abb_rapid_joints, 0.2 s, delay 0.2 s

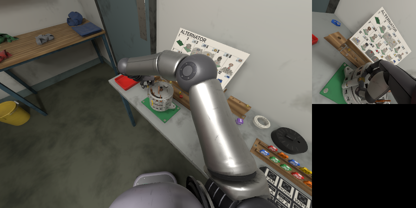R joints 118 -4 45 69 -77 -82 122, 576 -8 154, 0 0 -100, 46 -89 0, 4, tips 14 26 90, 16 48 93, 6 37 55, -9 33 49. Torso joints 810. Base. Head -6 54. Camera 124 -7 613, 58 -6 -81, -10 -100 0
MoveAbsJ [118.3,-3.6,45.1,69.0,-76.7,-81.7,122.1], vmax, fine, tool0;
g_MoveTo 4.3;
Set_thumb [13.7,25.6,90.2];
Set_index [15.6,48.1,92.7];
Set_middle [5.6,36.8,54.7];
Set_ring [-8.5,33.3,49.4];
Set_torso [809.9];
Set_base [0.0,0.0,0.0];
Set_head [-5.6,54.4];

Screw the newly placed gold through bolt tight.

MoveAbsJ [125.1,12.9,45.1,92.8,-96.1,-51.1,91.5], vmax, fine, tool0;
g_MoveTo 1.3;
Set_thumb [14.4,27.3,90.1];
Set_index [15.7,44.1,91.6];
Set_middle [5.6,36.5,61.9];
Set_ring [-8.5,33.4,55.6];
Set_base [0.1,0.0,0.0];
